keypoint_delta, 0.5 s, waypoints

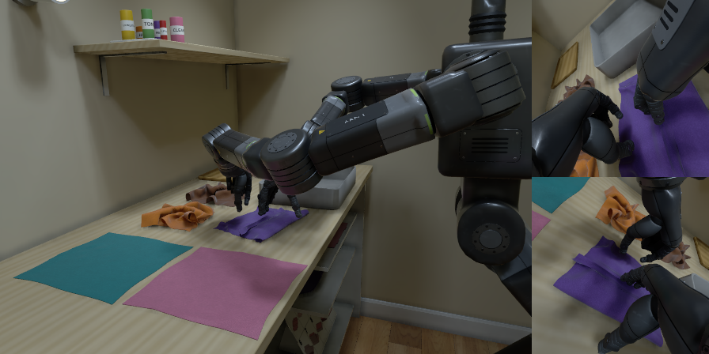R 29 343 1000, 6 99 -10, -83 10 54, 96, tips 15 -12 123, 21 105 125, 4 106 125, -13 107 122, -28 104 102. L -72 335 1055, 0 100 0, -28 0 -96, 25, tips 15 -20 124, 15 -74 126, 7 -44 74, -10 -40 66, -22 -40 59. Base. Camera 1191, 0 24 97, 100 2 0

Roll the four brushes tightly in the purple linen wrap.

R501518500501500498501501499t500500500i500501500m500500500r500500500l500500500 L512539518493498498501500495t500500500i500500500m500500500r500500500l500500499 B500500500
